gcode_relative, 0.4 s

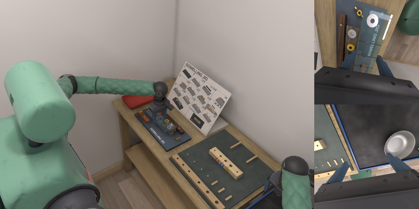R 811 -332 200, 0 0 -100, 0 -100 0, 110. L 697 391 133, 0 0 -100, -100 -2 0, 59. Camera 72 -575 1210, 41 65 -65, 85 -53 1

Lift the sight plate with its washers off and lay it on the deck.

T1 G91 G1 X-0.1 Y-0.4 Z0.0
T2 G91 G1 X-20.8 Y-20.0 Z-21.8 A0.0 B0.0 C0.0 S53.5
